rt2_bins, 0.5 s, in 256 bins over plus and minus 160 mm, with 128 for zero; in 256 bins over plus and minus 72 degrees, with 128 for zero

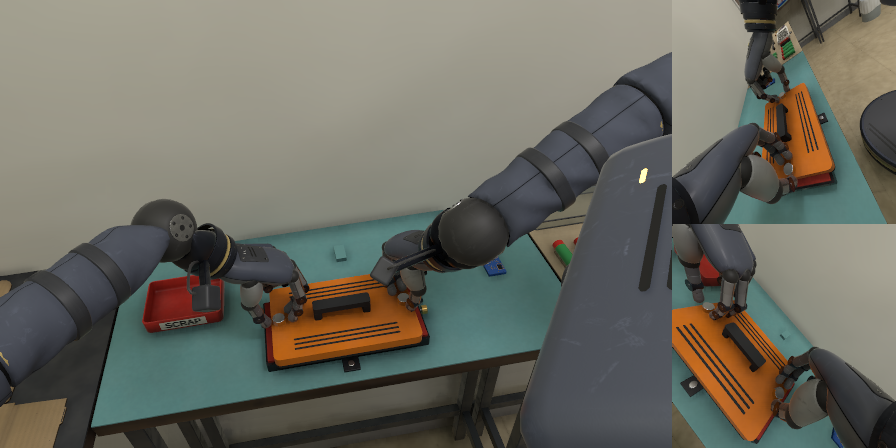R 446 -43 52, 0 0 -100, 100 9 0, 22, tips 15 28 124, 24 65 125, 6 66 125, -10 40 66, -21 39 60. L 487 139 51, 0 0 -100, -6 100 0, 23, tips 15 -28 125, 24 -66 126, 6 -66 126, -10 -40 66, -22 -39 60. Base. Camera 19 194 608, 72 -24 -65, -36 -93 -6

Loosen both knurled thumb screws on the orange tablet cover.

0 129 127 128 128 128 28 196 128 128 128 128 128 128 128 128 128 128 128 128 128 128 128 128 128 128 128 128 28 194 128 128 128 128 128 128 128 128 128 128 128 128 128 128 128 128 128 128
